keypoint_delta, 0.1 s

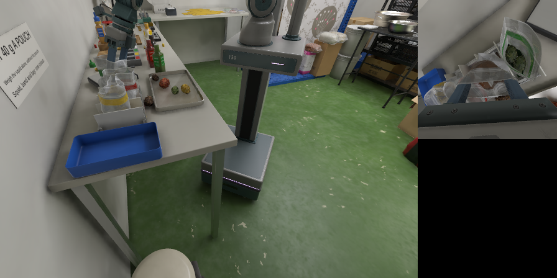R -332 254 687, -38 90 -21, 8 26 96, 66. Base. Camera 1236, 0 66 75, 100 0 0

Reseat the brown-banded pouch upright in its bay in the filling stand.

R497532510502493486504504492 B500500500
